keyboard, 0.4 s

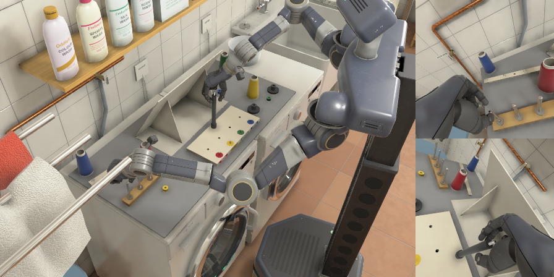R 30 1046 1301, 2 100 1, -100 2 -4, 23, tips 15 28 125, 24 65 125, 6 66 126, -10 41 65, -21 39 59. L -278 1096 931, 4 98 21, 91 5 -42, 8, tips 15 -30 124, 15 -63 126, 6 -44 74, -10 -41 66, -21 -39 60. Base. Camera 1229, 0 70 72, 100 0 0

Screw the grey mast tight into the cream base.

R> r1 w1 q32 little 1 -1 1 L> x1
